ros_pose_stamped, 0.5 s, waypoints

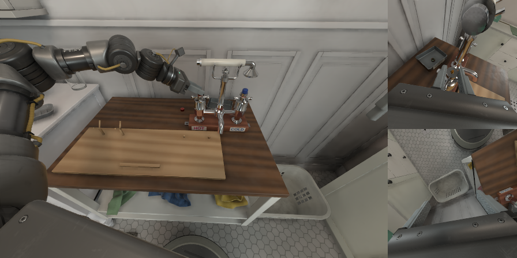R 472 -358 272, 0 0 -100, 0 100 0, 110. L 621 141 187, 43 -73 -54, -86 -51 0, 27. Base. Head 16 44. Camera 129 25 459, 69 20 -70, 28 -96 0
right_pose: {position: {x: 0.4716, y: -0.3581, z: 0.2722}, orientation: {x: 0.000, y: 1.000, z: 0.001, w: 0.002}}
right_gripper: {position: 0.1100}
left_pose: {position: {x: 0.6213, y: 0.1412, z: 0.1872}, orientation: {x: 0.763, y: -0.432, z: 0.417, w: 0.239}}
left_gripper: {position: 0.0267}
base: {forward: 0.0000, left: 0.0000, turn_left: 0.000}
head: {pan: 0.279, tilt: 0.771}

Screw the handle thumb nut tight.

right_pose: {position: {x: 0.4722, y: -0.3593, z: 0.2709}, orientation: {x: 0.000, y: 1.000, z: 0.002, w: 0.002}}
left_pose: {position: {x: 0.6243, y: 0.1395, z: 0.1850}, orientation: {x: 0.483, y: -0.729, z: 0.266, w: 0.405}}
left_gripper: {position: 0.0100}
base: {forward: 0.0001, left: 0.0000, turn_left: -0.001}
